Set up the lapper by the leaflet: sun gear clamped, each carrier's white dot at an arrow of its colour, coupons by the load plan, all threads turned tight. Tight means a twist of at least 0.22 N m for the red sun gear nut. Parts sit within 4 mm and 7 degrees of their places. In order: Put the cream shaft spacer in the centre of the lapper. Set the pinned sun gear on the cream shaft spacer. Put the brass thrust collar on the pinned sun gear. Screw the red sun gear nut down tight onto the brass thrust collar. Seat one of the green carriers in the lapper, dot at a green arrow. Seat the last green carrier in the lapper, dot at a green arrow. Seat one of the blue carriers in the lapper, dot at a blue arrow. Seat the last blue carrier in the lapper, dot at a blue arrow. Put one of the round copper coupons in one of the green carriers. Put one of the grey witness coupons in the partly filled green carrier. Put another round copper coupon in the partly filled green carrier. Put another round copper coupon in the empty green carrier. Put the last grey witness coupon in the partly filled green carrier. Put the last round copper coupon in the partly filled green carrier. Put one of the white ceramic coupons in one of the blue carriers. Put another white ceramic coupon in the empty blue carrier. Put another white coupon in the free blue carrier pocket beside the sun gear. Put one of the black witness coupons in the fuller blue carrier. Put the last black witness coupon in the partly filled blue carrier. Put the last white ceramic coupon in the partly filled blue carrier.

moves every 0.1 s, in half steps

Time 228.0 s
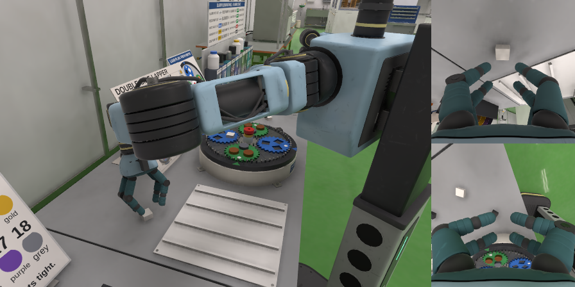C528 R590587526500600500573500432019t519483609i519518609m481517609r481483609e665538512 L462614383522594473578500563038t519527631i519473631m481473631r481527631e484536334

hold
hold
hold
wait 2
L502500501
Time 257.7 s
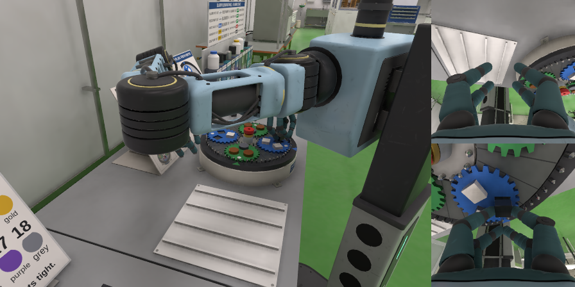C528 R561601458524594475573500569020t519482630i519518631m481505626r481494626e607547520 L485587411534594496512500599034t519525631i519475631m481475631r481525631e481535338

R503506499
R503508499
R503512499
R503514499
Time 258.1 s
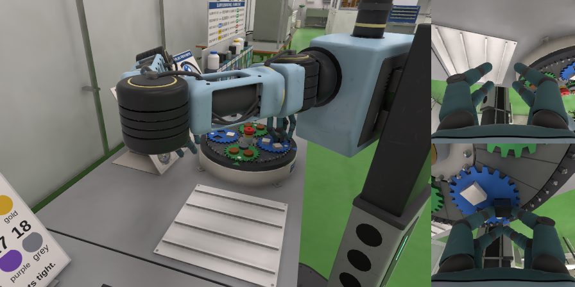C528 R561602458524594475573500569020t519482630i519518631m481505626r481494626e607548519 L485587411534594496512500599034t519525631i519475631m481475631r481525631e481535338

R503510499502500501500
R502506501
hold
hold
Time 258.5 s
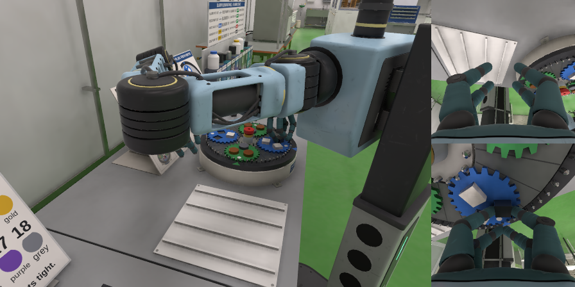C528 R561603458523594476573500569020t519482630i519518631m481505626r481494626e607548519 L485587410534594496512500599034t519525631i519475631m481475631r481525631e481535338

R502502501t500512496i500480492m500492496r500508496
R502498501t500504499i500493498m500497499r500503499
Rt500499500i500501500m500501500r500499500
Rt500497500i500503500m500503500r500497500
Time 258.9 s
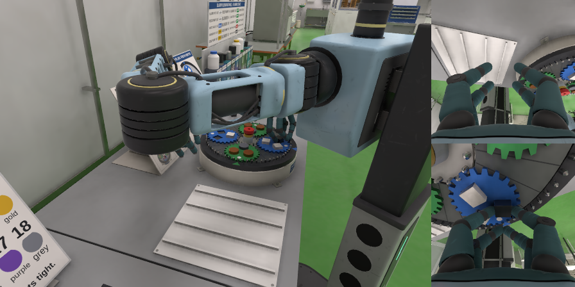C528 R560603458524594476573500569023t519480631i519520631m481507627r481493627e607548519 L485587411534594496512500599034t519525631i519475631m481475631r481525631e481535338

R503498499t500495500i500505500m500505500r500495500
Rt500493500i500506500m500513502r500488502
Rt500495500i500504500m500514503r500487503
Rt500499500m500512503r500488503
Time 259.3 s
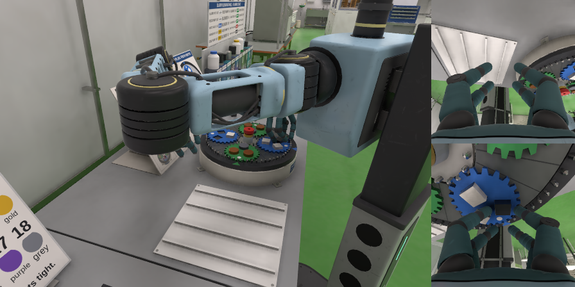C528 R561603458524594475573500569035t519474631i519525631m481518629r481482629e607548519 L485587411534594496512500599034t519525631i519475631m481475631r481525631e481535338

Rm500508502r500492502
Rm500505502r500495502
hold
hold
R503488499
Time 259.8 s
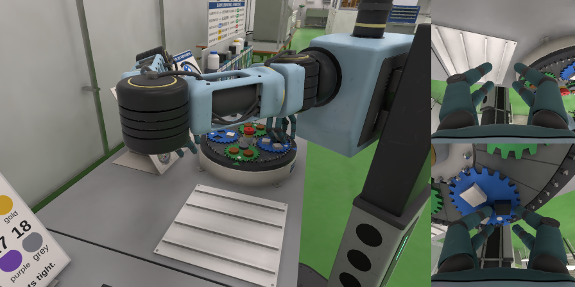C528 R560603458524594475573500569034t519475631i519525631m481525631r481475631e607548519 L485587411534594496512500599034t519525631i519475631m481475631r481525631e481535338

R503474502
R507462511500504500500
R512456526500508500500
R525460559500514500500
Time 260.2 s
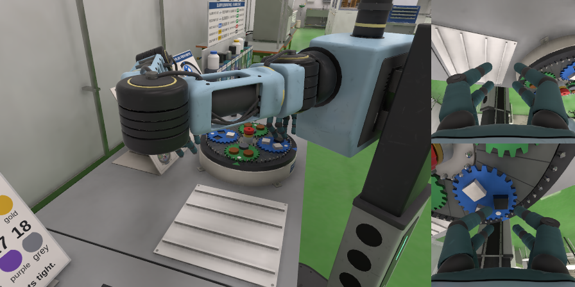C528 R561598459523594475574500567034t519475631i519525631m481525631r481475631e609546520 L485587410534594496512500599034t519525631i519475631m481475631r481525631e481535338

R536468592500522500500t500498500i500502500m500502500r500498500
R544476617500528500500
R547482631500532500500
R547484636501534498500
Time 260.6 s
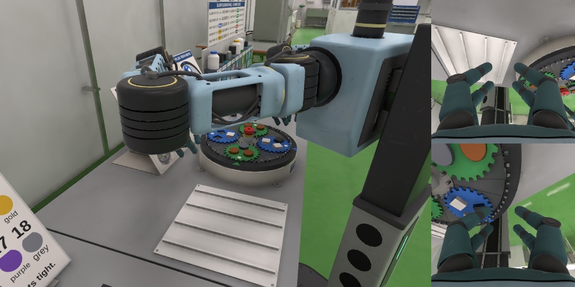C528 R567593476519594472583501556037t519474631i519527631m481526631r481474631e626542523 L485587411534594496512500599034t519525631i519475631m481475631r481525631e481535338

R549486637501534498500
R549488637501534498500e594482487
R547488636501532498500e577480485
R543490626501530498500
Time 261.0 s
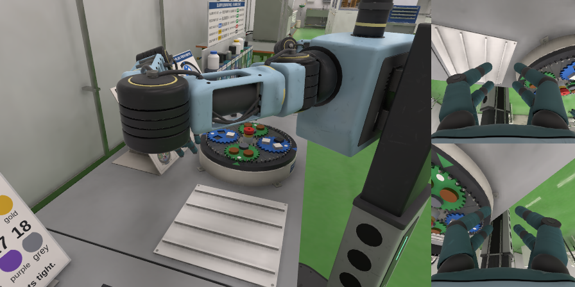C528 R574591498513594468592500539037t519473631i519527631m481527631r481473631e643540521 L485587411534594496512500599034t519525631i519475631m481475631r481525631e481535338

R539492610501526498500
R527494572503518499500
R515496537
R506498513
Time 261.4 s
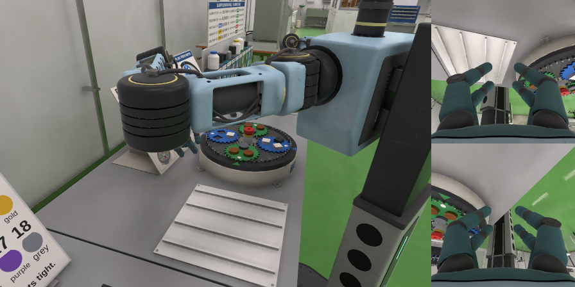C528 R578590512510594467596500528037t519473631i519527631m481527631r481473631e649538520 L486587411534594496512500599034t519525631i519475631m481475631r481525631e481535338

hold
R502500501500500500500
hold
hold
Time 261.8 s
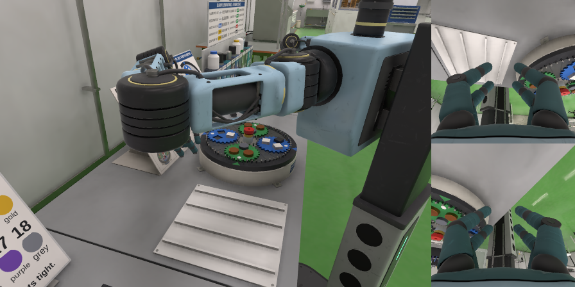C528 R578590513509594467596500527037t519473631i519527631m481527631r481473631e649538520 L485587411534594496512500599034t519525631i519475631m481475631r481525631e481535338

B501500504
B504499515
L501500498 B508499531
B512498546
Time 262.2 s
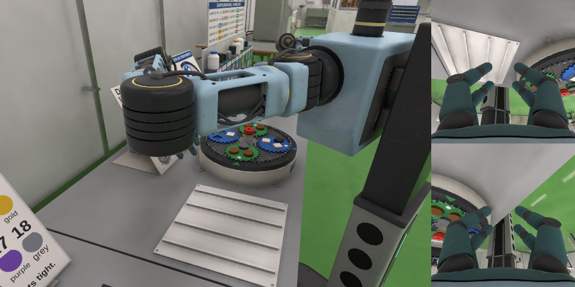C528 R575590513510594468595500530037t519473631i519527631m481527631r481473631e643538524 L485587408534594497509500600034t519525631i519475631m481475631r481525631e484535334

B516498557
B518498565
B519498568
B518498568
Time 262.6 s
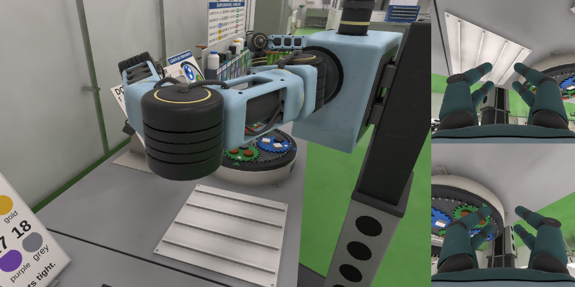C528 R548590514517594470587500549037t519473631i519527631m481527631r481473631e615538537 L481587393534594504489500599034t519525631i519475631m481475631r481525631e494535321

B517498563
B514498554
B511499541
B507499526
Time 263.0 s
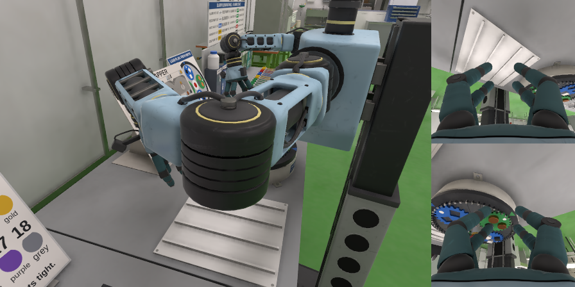C528 R526590510522594473578500563037t519473631i519527631m481527631r481473631e589538544 L481587380533594510473500596034t519525631i519475631m481475631r481525631e506535311

hold
hold
R506500506 B500500500
R504512533500508500500
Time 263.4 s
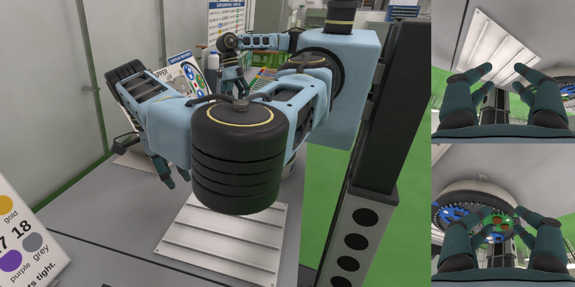C528 R524590509522594474577500564037t519473631i519527631m481527631r481473631e586538544 L481587378533594510471500596034t519525631i519475631m481475631r481525631e507535310

R504524568500518500500
R507536600500526500500
R511542621500530500500
R514546632500534500500
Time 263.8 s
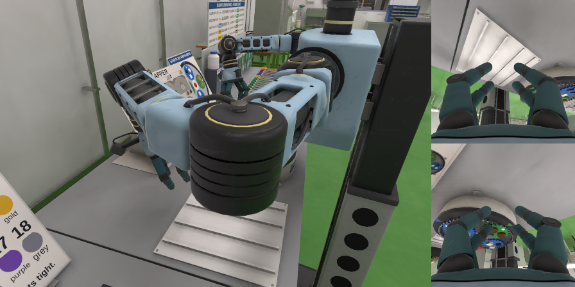C528 R525595523519594471584500555037t519473631i519527631m481527631r481473631e591539544 L481587378533594510471500596034t519525631i519475631m481475631r481525631e507535310

R514548637502534501500
R514550637502534501500
R513552634502534501500
R513554622502532501500
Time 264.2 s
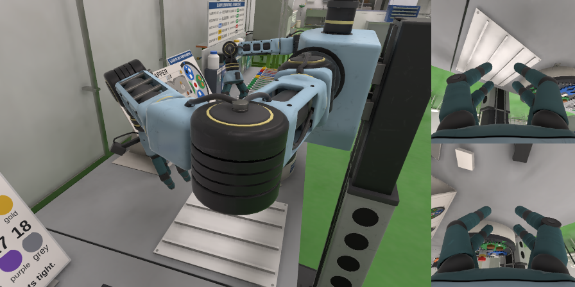C528 R526603545513593467593500538037t519473631i519527631m481527631r481473631e592541544 L481587378533594510471500596034t519525631i519475631m481475631r481525631e507535310

R512554605504528500500
R509554571504518500500
R505550538
R503536514
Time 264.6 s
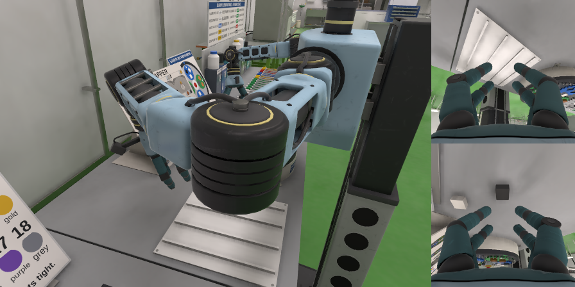C528 R527612559509593466597500526037t519473631i519527631m481527631r481473631e589544544 L481587378533594510471500596034t519525631i519475631m481475631r481525631e507535310

hold
R500506500
hold
hold
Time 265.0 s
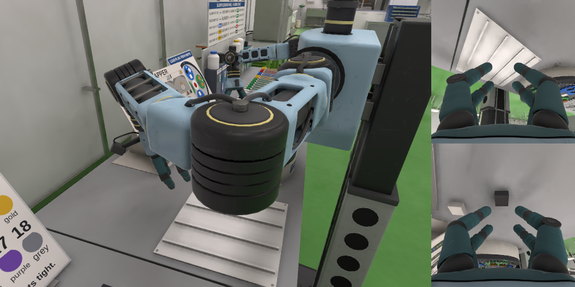C528 R527614559509594467597500526037t519473631i519527631m481527631r481473631e589544544 L481587378533594510471500596034t519525631i519475631m481475631r481525631e507535310

R501500498
hold
hold
R500498496
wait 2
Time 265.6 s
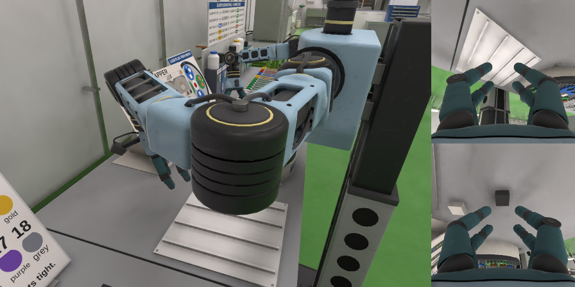C528 R527614559509594467597500526037t519473631i519527631m481527631r481473631e589544544 L481587378533594510471500596034t519525631i519475631m481475631r481525631e507535310

hold
hold
R502512497
R500526496
R500534496
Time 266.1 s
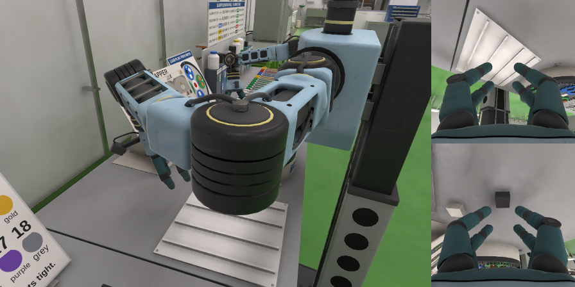C528 R527617558509594467597500526037t519473631i519527631m481527631r481473631e589545544 L481587378533594510471500596034t519525631i519475631m481475631r481525631e507535310

R501534498i500499500m500499500r500501500
R501526498t500504500i500493499m500493499r500507499
R503518499t500499500i500499500m500499500r500501500
R503510499t500505499i500492498m500491498r500509498
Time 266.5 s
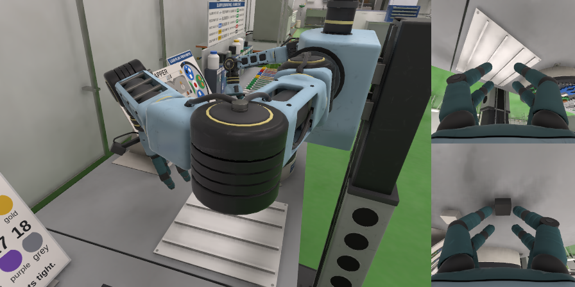C528 R527621558509594467597500526033t519475631i519524631m481524631r481476631e587547543 L481587378533594510471500596034t519525631i519475631m481475631r481525631e507535310

Rt500500501i500501500m500502500r500498500
Ri500502501
Rt500504501i500497501m500496501r500504501
Ri500497501m500497501r500503501
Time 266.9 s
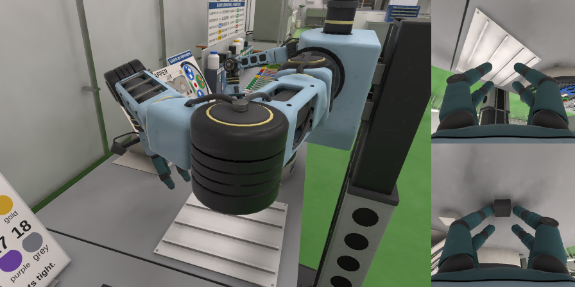C528 R527621558509594467597500526031t519476631i519523631m481523631r481477631e587547543 L481587378533594510471500596034t519525631i519475631m481475631r481525631e507535310

Rt500506498i500492498m500491498r500508498
Rt500505500i500496500m500496500r500504500
R501498498t500501500i500500501m500495500r500505500
Rt500499500i500501500
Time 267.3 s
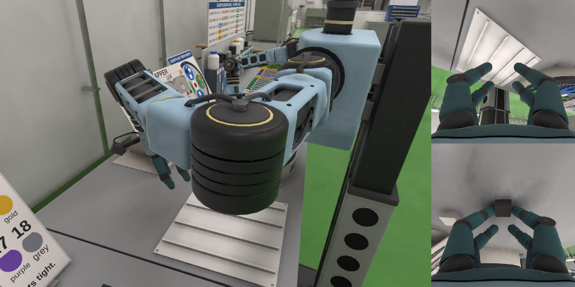C528 R527621558509594467597500526024t519481631i519521632m481516631r481484631e587547543 L481587378533594510471500596034t519525631i519475631m481475631r481525631e507535310

Rm500496501r500504501
Rt500507498i500490497m500494498r500506498
Rt500514496i500481493m500485493r500515493
Rt500519493i500473488m500478488r500522488
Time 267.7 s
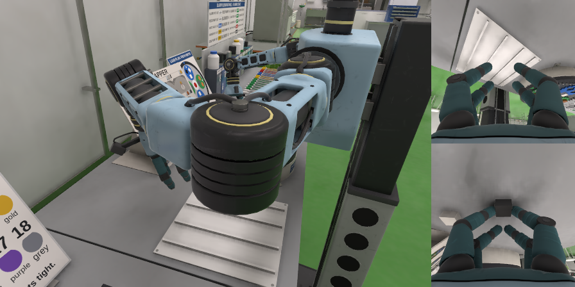C528 R527621558509594467597500526020t519483631i519519631m481507628r481493628e587547543 L481587378533594510471500596034t519525631i519475631m481475631r481525631e507535310

Ri500473488r500518490
R501494498t500517493i500472488
R501486498
R500470496
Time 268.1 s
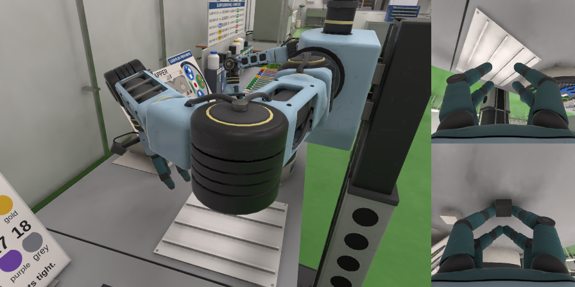C528 R527620558509594467597500526020t519483631i519519631m481505627r481494627e588547543 L481587378533594510471500596034t519525631i519475631m481475631r481525631e507535310

R499454486500504500500e511478504
R492444455500514500500
R482444421500526500500
R476446392500536500500
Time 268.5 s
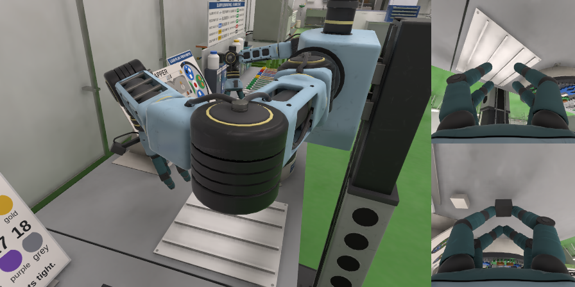C528 R525612551506594467599500517020t519483631i519519631m481505627r481494627e591543544 L481587378533594510471500596034t519525631i519475631m481475631r481525631e507535310

R471450378498540499500
R469452369497542501500
R468454367497542501500
R469454365497544501500
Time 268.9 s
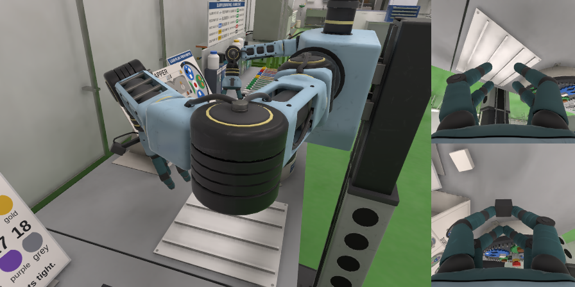C528 R519605530498594467600500494020t519483631i519519631m481505627r481494627e596541544 L481587378533594510471500596034t519525631i519475631m481475631r481525631e507535310

R468456364497544501500
R468458364497544501500
R469458362497544501500
R469460362497544501500e460496501
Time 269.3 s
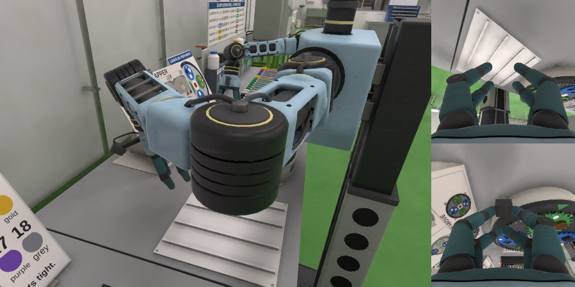C528 R514598508490594468595500469020t519483630i519519631m481505627r481494627e594541544 L481587378533594510471500596034t519525631i519475631m481475631r481525631e507535310

R469464362497544501500e446496500
R469474362497544501500e429496497
R468482359497544501500
R469490358497546501500
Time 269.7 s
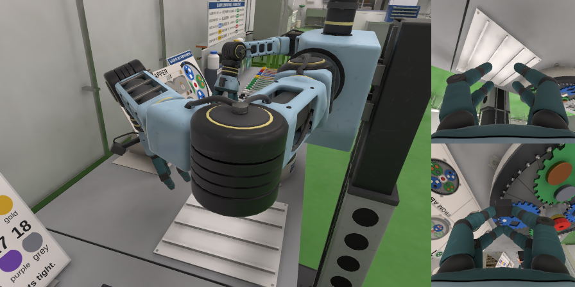C528 R508594486482594472585500447020t519483630i519519631m481505627r481494627e584540544 L481587378533594510471500596034t519525631i519475631m481475631r481525631e507535310

R470498360497544501500
R473506370497542501500
R479516387499536502500
R486530422499524502500
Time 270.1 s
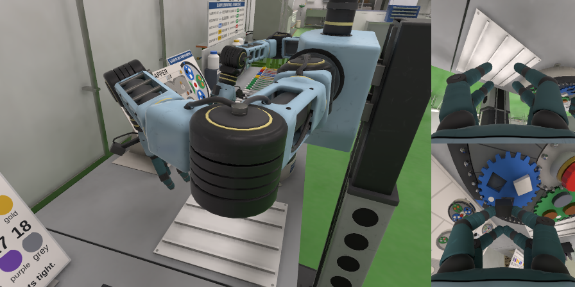C528 R503595466477594477571500429020t519483630i519519631m481505627r481494627e566542539 L481587378533594510471500596034t519525631i519475631m481475631r481525631e507535310

R495538457
R498530485
R502518497499502502500
hold
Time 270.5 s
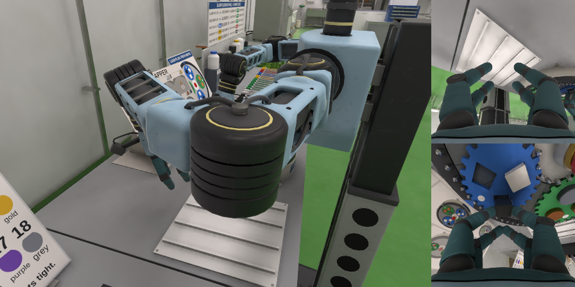C528 R503600462475594477568500427020t519483630i519519631m481505627r481494627e562545537 L481587378533594510471500596034t519525631i519475631m481475631r481525631e507535310

hold
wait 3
R503498502
R502498504
hold
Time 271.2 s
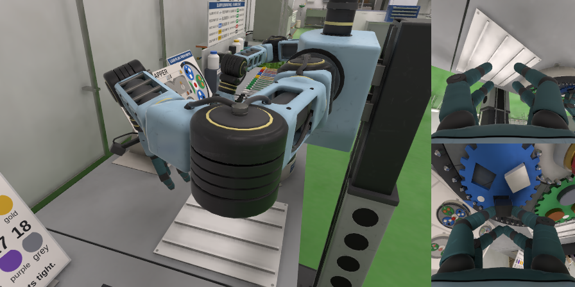C528 R503600462475594477568500427020t519483630i519519631m481505627r481494627e562545537 L481587378533594510471500596034t519525631i519475631m481475631r481525631e507535310

hold
hold
R498498499
R497498498
R493500496
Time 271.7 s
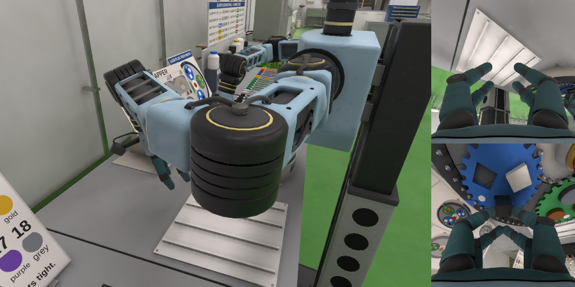C528 R502600463475594477568500427020t519483630i519519631m481505627r481494627e562545537 L481587378533594510471500596034t519525631i519475631m481475631r481525631e507535310

R493504496
R495510497
R498514499
R502516501
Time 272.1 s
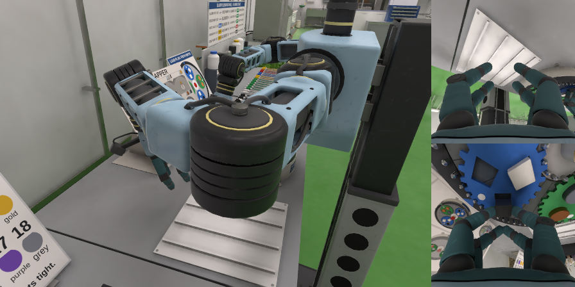C528 R501601462475594477568500427020t519483630i519519631m481505627r481494627e560546536 L481587378533594510471500596034t519525631i519475631m481475631r481525631e507535310

R502516501
hold
hold
hold
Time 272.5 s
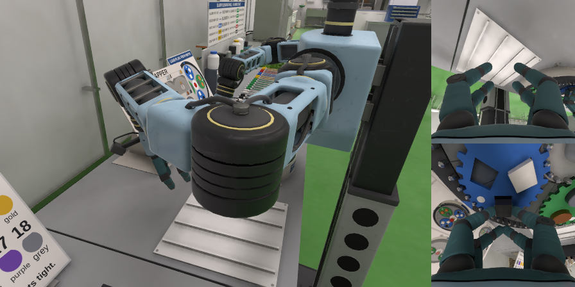C528 R501603462475594477568500427019t519483631i519519631m481505627r481494627e560546536 L481587378533594510471500596034t519525631i519475631m481475631r481525631e507535310

hold
R502502501t500509498i500485495m500493497r500507497
R502498501t500499500i500500501m500501500r500499500
R502496501t500498500i500502500m500502500r500498500
Rt500496500i500504500m500504500r500496500
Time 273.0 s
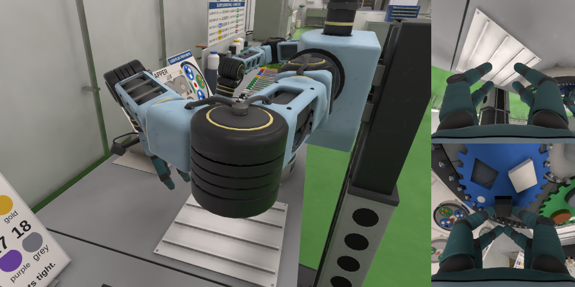C528 R501603462475594477568500427023t519481631i519520632m481507628r481493628e560546536 L481587378533594510471500596034t519525631i519475631m481475631r481525631e507535310

Rt500493499i500507499m500512501r500489501
Rt500493500i500507500m500514503r500486503
Rt500497500i500502500m500513503r500487503
Rm500509502r500491502
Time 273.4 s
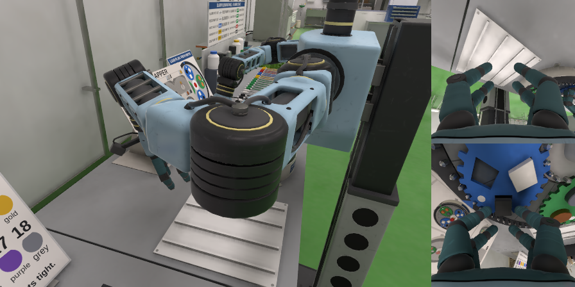C528 R501602462475594477568500427036t519474631i519526631m481518629r481483629e560546536 L481587378533594510471500596034t519525631i519475631m481475631r481525631e507535310

hold
hold
Rr500498500
Rm500501500
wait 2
R503502499
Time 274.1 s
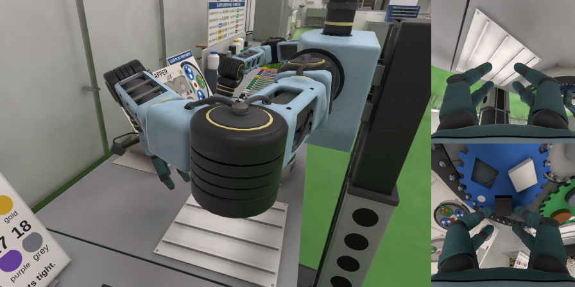C528 R501602462475594477568500427034t519475631i519525631m481524631r481475631e560546536 L481587378533594510471500596034t519525631i519475631m481475631r481525631e507535310

Rt500505500i500494499m500495500r500505500
Rt500502500i500497499m500499500r500501500
R502502501t500504499i500492498m500493499r500507499
Rt500504500i500496500m500496500r500504500
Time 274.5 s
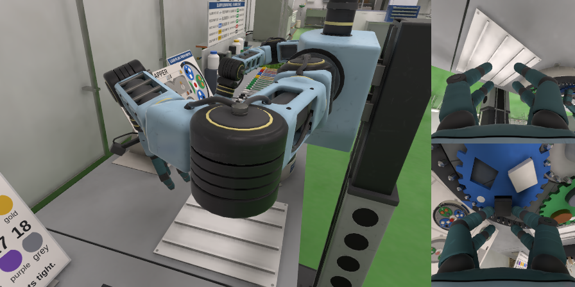C528 R501603462475594477568500427025t519479630i519520630m481521630r481479630e560546536 L481587378533594510471500596034t519525631i519475631m481475631r481525631e507535310

hold
Rt500498501i500502501m500497501r500503501
Rm500496500r500503500
Ri500502500r500504500
Rt500504499i500494499m500496499r500504499
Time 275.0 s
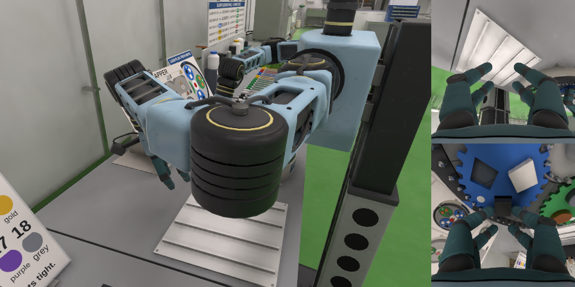C528 R501603462475594477568500427026t519479631i519521631m481516631r481483631e560546536 L481587378533594510471500596034t519525631i519475631m481475631r481525631e507535310

Rt500509497i500488496m500491496r500509496
Rt500512496i500483494m500486494r500513494
R505500503i500484494
R509500505t500507498i500489496m500498499r500502499
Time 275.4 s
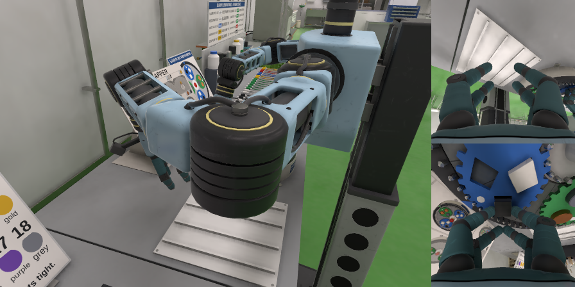C528 R501603462475594477568500427021t519482630i519519630m481506627r481493627e560546536 L481587378533594510471500596034t519525631i519475631m481475631r481525631e507535310

R512500507t500504499i500493498m500505502r500496502
R512500507t500503500i500495499m500503502r500497502
Rt500501500i500498500m500499500r500500501
Rt500499500i500501500m500498499r500501499
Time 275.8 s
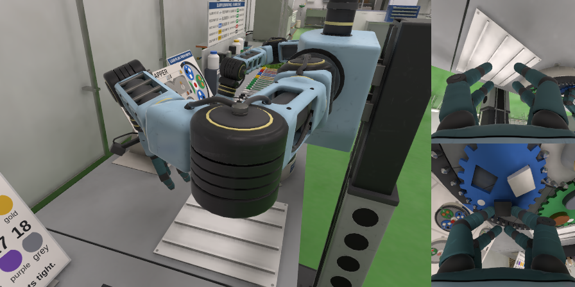C528 R502603463475594477568500427022t518481631i519519631m481509628r481490628e562546537 L481587378533594510471500596034t519525631i519475631m481475631r481525631e507535310

R503500502t500497500i500503500m500501499r500499499
Rt500495500i500505500m500504500r500496499
Rt500494500i500507500m500513502r500489502
Rt500494500i500507500m500514503r500488503
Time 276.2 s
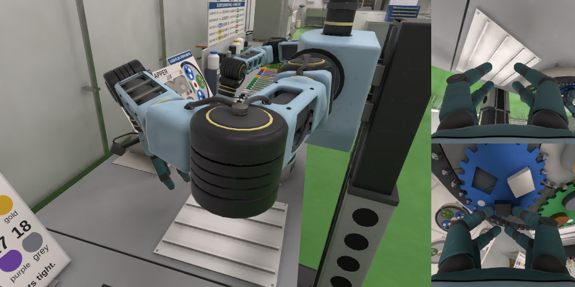C528 R502603463475594477568500427030t518476631i519523631m481512628r481487628e562546537 L481587378533594510471500596034t519525631i519475631m481475631r481525631e507535310

Rt500494500i500506500r500489503
Ri500505501m500508502r500493502
R498500499r500495501
R498500496t500501500i500499500m500501500r500499500
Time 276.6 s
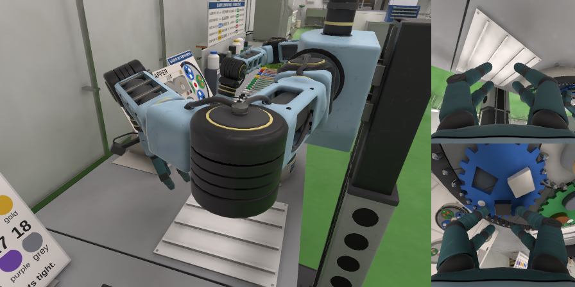C528 R502603463475594477568500427041t518471631i519528631m481523631r481477631e562546537 L481587378533594510471500596034t519525631i519475631m481475631r481525631e507535310

R498500496t500505500i500492499m500494499r500506499
Rt500509499i500487497m500488497r500512497
Rt500510498i500484496m500486496r500514496
Rt500505499i500493499m500496499r500504499
